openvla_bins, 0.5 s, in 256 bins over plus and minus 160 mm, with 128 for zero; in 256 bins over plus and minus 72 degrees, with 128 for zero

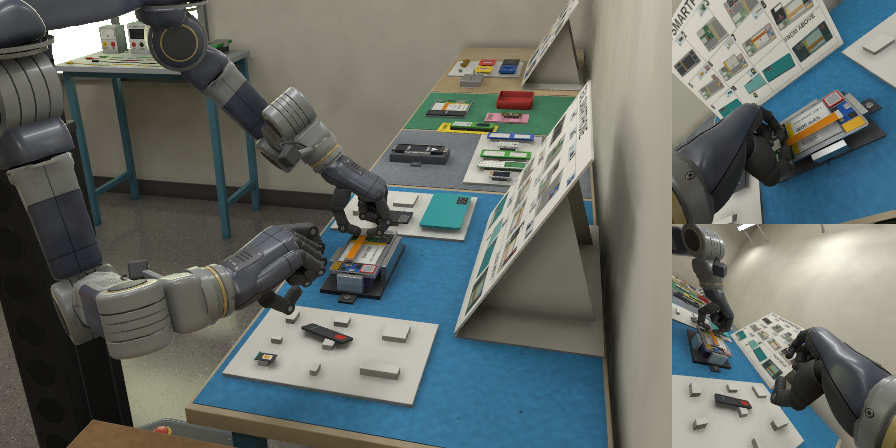R -30 67 860, 62 37 69, 47 -88 5, 18, tips 17 24 107, 17 70 108, 6 44 74, -10 40 66, -22 39 59. L 49 22 1152, 9 92 39, -96 -2 27, 2, tips 18 -34 106, 19 -57 108, 7 -44 64, -10 -41 58, -21 -40 53. Base. Camera 528, -4 -91 -40

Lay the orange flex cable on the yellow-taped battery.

128 128 128 128 128 128 48 128 128 128 128 128 128 128 128 128 128 128 128 128 128 128 129 132 131 128 128 129 0 128 128 128 128 128 128 128 128 128 128 128 128 128 128 128 128 128 128
